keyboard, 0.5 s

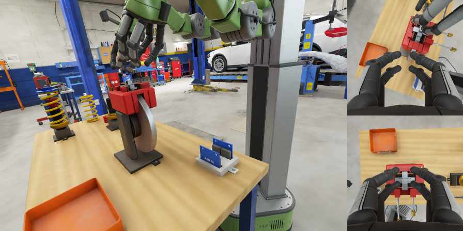R -168 -1 539, -33 91 -27, -63 0 78, 23, tips 19 -20 146, 18 19 147, -18 19 147, -18 -19 146. L -88 -17 430, -44 85 30, 56 0 83, 18, tips 18 17 147, 18 -16 147, -18 -16 146, -18 16 146. Base. Camera 331, -4 32 95, 99 11 0

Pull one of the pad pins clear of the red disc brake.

R> d40 f12 w47 x1
